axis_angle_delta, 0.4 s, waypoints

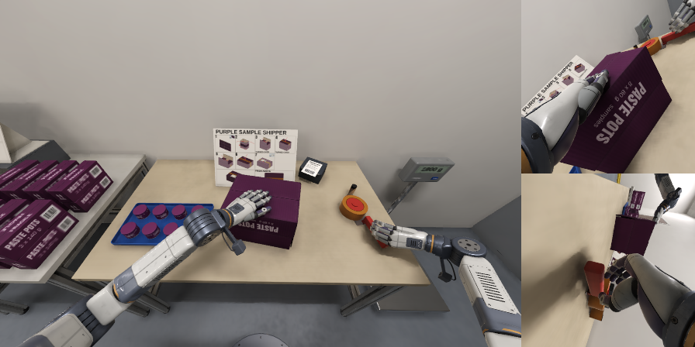R 486 -476 55, 83 15 -53, -15 99 5, 31, tips 15 26 123, 21 72 125, 4 73 125, -12 74 122, -28 76 109. L 474 28 147, 25 -22 -94, -72 60 -34, 29, tips 56 -104 74, 27 -143 98, 5 -153 102, -18 -145 98, -40 -122 85. Base. Head 0 43. Camera 131 1 688, 73 0 -68, 0 -100 0

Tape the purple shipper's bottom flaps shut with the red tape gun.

right position: 0.2 -0.2 -2.2; rotation: -0.50 0.70 -0.51 0.1; gripper: 2.7; thumb: 0.0 0.0 0.1; index: 0.0 -0.3 0.1; middle: 0.0 -0.4 0.0; ring: 0.0 -0.6 0.0; little: 0.0 -0.5 0.0
left position: -0.1 0.0 -1.0; rotation: 0.61 0.78 -0.16 3.0; gripper: 1.5; thumb: 0.0 0.0 0.0; index: 0.0 0.1 0.0; middle: 0.3 0.9 0.8; ring: 0.0 0.1 0.1; little: 0.0 0.0 -0.1
base: 0.0 0.0 0.0
head: 0.1 0.0
